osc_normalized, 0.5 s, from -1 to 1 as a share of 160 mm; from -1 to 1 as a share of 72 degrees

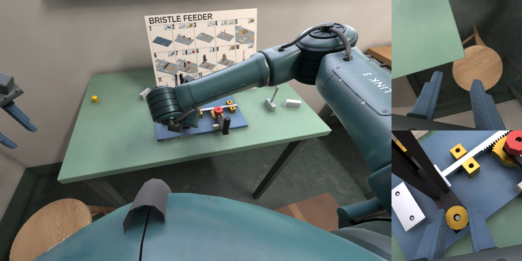R 480 -61 863, 53 -25 -81, -43 -90 0, 26. L 401 300 982, 0 0 -100, -86 51 0, 36. Base. Head -12 50. Camera 105 -16 1261, 63 -13 -77, -21 -98 0

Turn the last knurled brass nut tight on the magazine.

[0.000, 0.003, -0.006, 0.003, -0.002, -0.425, 1.00, 0.000, 0.000, 0.000, 0.000, 0.000, 0.000, 0.35, 0.000, 0.000, 0.000, 0.000, 0.000]
